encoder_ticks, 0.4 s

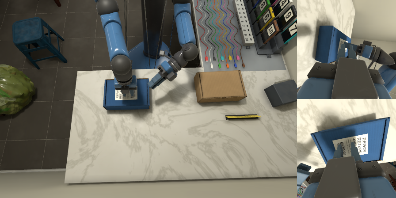R joints -34 28 74 -2 -95 13, 539 88 99, 13 5 -99, 35 -94 0, 28. L joints 22 -17 114 59 -63 7, 480 192 147, 75 -52 -40, 17 -44 88, 12. Torso joints 727. Base. Camera 765 280 857, -29 -11 -95, -33 94 -1
1658,2366,2895,2025,970,2201,28,2295,1856,3349,2714,1328,2131,12,727,0,0,2048

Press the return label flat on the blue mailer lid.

1652,2369,2846,2025,1015,2209,28,2348,1863,3378,2720,1264,2136,12,727,0,0,2048
